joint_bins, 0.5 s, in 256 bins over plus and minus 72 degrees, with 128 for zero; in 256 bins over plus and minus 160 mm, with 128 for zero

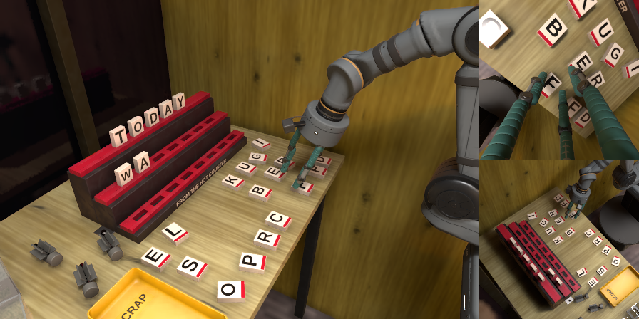R joints 9 0 3 125 -6 41 67, 557 -65 43, 31 0 -95, 95 1 31, 49. Torso joints 576. Base. Camera 323 637 571, 41 -72 -55, -87 -50 0

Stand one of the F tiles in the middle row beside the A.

127 129 132 133 132 118 130 106 128 128 128 128
